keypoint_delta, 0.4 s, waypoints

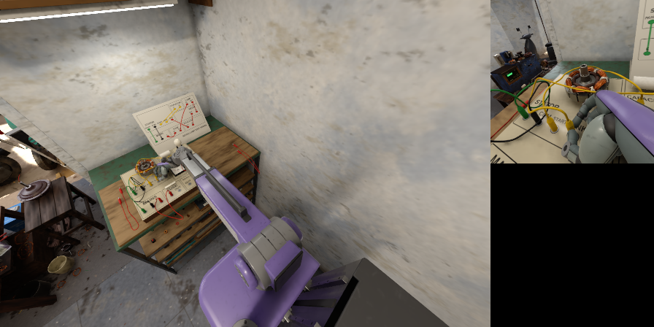R -485 751 520, -38 68 -63, -78 14 61, 0, tips 18 40 104, 19 59 104, 7 33 70, -8 29 64, -17 31 56. Base. Head -42 50. Camera 1673, 0 76 65, 100 0 0

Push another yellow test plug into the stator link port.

R499502501505499495499501501t502516487i503488493m500500500r500500499l501500500 B500500499
